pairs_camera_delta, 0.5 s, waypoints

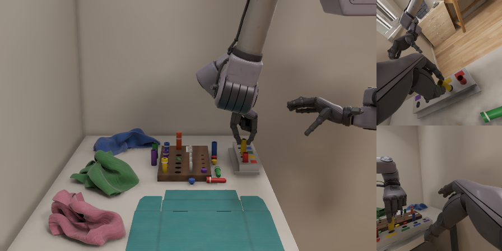R 360 -23 1667, -89 44 5, -36 -78 52, 96, tips 15 -12 123, 26 105 124, 5 106 125, -16 106 122, -40 102 103. L 172 45 1581, 0 97 25, -100 2 -7, 4, tips 14 -32 124, 21 -59 125, 5 -45 63, -12 -42 56, -28 -39 51. Base. Camera 533, 0 -97 -25

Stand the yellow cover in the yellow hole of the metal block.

R: position x=+0 y=+0 z=+0 thumb thumb_x=+0 thumb_y=+0 thumb_z=+0 index index_x=+0 index_y=+0 index_z=+0 ring ring_x=+0 ring_y=+0 ring_z=+0 | L: position x=+1 y=+11 z=+2 rotation rx=+0.0 ry=+0.2 rz=+0.0 grip=-4 thumb thumb_x=+2 thumb_y=-11 thumb_z=-3 index index_x=-1 index_y=+11 index_z=-4 middle middle_x=+0 middle_y=+0 middle_z=+0 ring ring_x=+0 ring_y=+0 ring_z=+0 little little_x=+0 little_y=+0 little_z=+0
